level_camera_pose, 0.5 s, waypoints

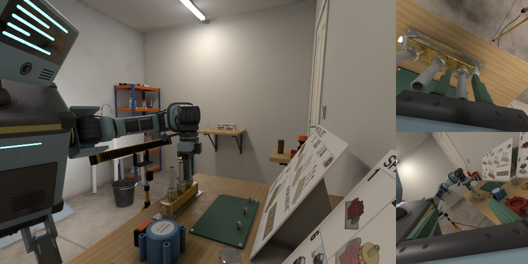R -421 48 241, 65 7 76, 68 39 -62, 110. L -32 236 678, 1 100 0, 23 0 97, 44. Camera 324, 0 13 99, 100 0 0
R395512310565507576568539438110 L492559420501600500523500597044

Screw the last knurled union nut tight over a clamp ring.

L488537421
